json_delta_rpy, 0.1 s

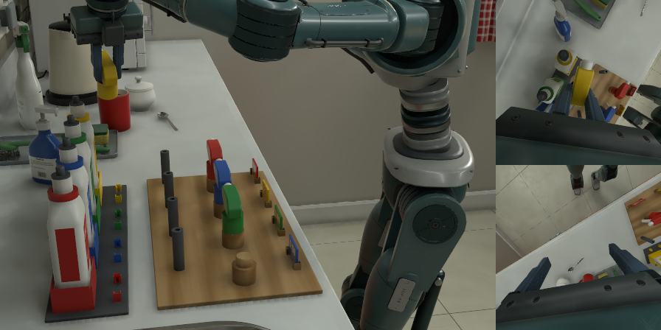R 370 -190 317, 0 0 -100, 0 100 0, 110. L 565 260 274, 17 -28 -95, -84 -55 1, 23. Base. Camera 166 1354 569, 13 -91 -38, -99 -14 0

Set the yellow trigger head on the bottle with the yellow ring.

{"left": {"position": {"x": 11.7, "y": -7.4, "z": -1.4}, "grip": 0.00}}
